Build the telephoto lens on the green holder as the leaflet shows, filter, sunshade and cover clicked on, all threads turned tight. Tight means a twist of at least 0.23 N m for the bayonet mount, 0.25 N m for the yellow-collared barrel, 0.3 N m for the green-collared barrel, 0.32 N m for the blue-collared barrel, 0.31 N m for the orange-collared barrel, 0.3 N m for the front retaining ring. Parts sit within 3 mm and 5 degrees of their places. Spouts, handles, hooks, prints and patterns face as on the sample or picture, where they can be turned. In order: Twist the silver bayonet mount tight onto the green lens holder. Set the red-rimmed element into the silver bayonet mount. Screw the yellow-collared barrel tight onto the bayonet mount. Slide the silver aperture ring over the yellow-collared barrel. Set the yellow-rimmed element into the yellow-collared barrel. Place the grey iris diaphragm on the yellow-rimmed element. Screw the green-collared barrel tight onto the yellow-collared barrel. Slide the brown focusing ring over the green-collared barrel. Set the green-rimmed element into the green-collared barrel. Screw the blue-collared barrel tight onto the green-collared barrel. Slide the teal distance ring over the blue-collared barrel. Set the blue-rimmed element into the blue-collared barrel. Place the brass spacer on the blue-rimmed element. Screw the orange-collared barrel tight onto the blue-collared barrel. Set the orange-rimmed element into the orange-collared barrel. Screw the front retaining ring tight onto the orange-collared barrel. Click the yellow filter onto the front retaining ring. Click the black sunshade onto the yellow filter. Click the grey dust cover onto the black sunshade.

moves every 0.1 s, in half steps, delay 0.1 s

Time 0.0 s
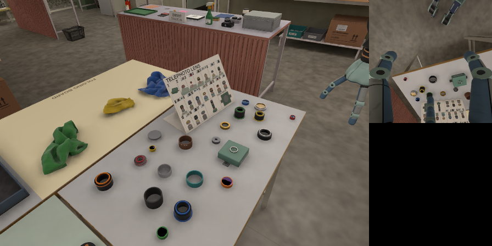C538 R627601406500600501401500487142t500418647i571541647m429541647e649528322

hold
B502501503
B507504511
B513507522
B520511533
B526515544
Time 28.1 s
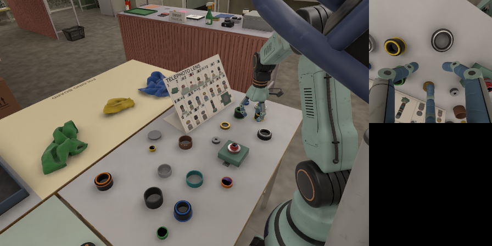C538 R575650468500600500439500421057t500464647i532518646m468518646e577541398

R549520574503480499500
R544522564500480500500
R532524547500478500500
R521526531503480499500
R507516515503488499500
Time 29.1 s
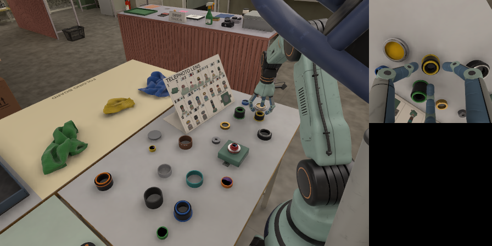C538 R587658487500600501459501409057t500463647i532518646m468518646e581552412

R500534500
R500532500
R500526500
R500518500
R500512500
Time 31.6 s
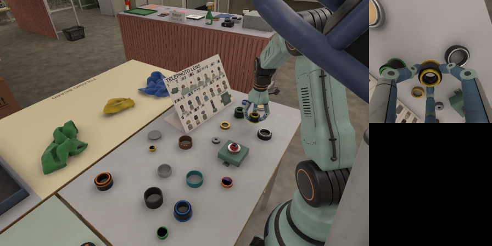C538 R572654463500600502483502402040t500472646i524514645m476514645e574538391

R440478410498476499500
R440480410498476499500
R440484411497478501500
R441488412497478501500
R444494417499476502500
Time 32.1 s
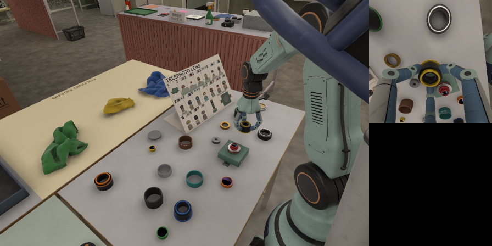C538 R557649441500600501502501400040t500472646i524514645m476514645e573532375

R450500424499476502500
R461508440497476501500
R473514461497478501500
R487512483
R495504496500496500500
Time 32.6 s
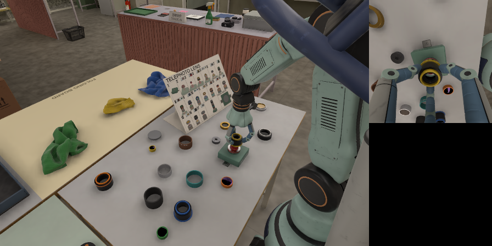C538 R545651422500600501525501403040t500472646i524514645m476514645e573529365

hold
hold
hold
R500504500
R500510500
R500510500
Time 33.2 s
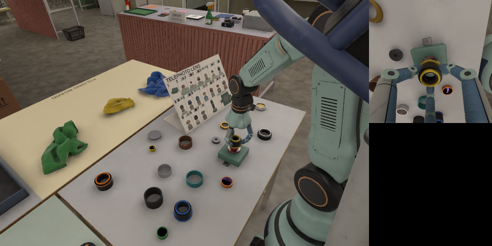C538 R545651422500600501526501403040t500472646i524514645m476514645e573529365

R500508500
R500508500
R500510500
R500510500
R500508500
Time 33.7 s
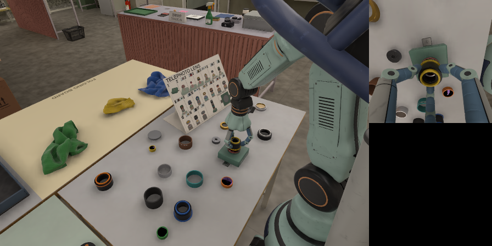C538 R545654422500600501526501403040t500472646i524514645m476514645e572530367

R500508500
R500508500
R500500500
hold
hold
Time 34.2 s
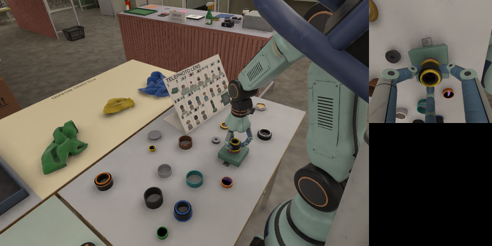C538 R545655422500600501526501403040t500472645i524514645m476514645e572530367

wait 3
R500500500500544500500
R500500500500588500500
R500500500499602502500
R500500500499600502500
R500500500498602499500
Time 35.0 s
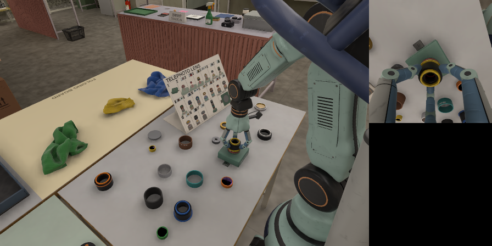C538 R545655422499600501465501406040t500472645i524514645m476514645e572530367

R500500500498602499500
R500500500500604500500
R500500500500604500500
R500500500500602500500
R500500500500602500500
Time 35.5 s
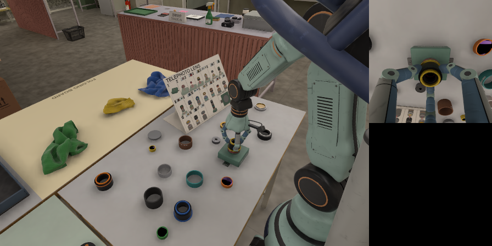C538 R544655422500600501403500476040t500472645i524514645m476514645e571530368

R500500500500604500500
R500500500500602500500
R500500500500604500500
R500500500500602500500
R500500500502604501500
